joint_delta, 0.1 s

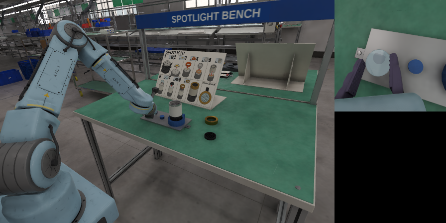R joints -38 52 -44 123 -23 -62 -117, 617 92 34, 71 29 -64, 38 -92 0, 46. Torso joints 521. Base. Camera 1 -463 457, 70 54 -46, 58 -81 -8

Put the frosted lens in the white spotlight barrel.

R497493496501493507503494
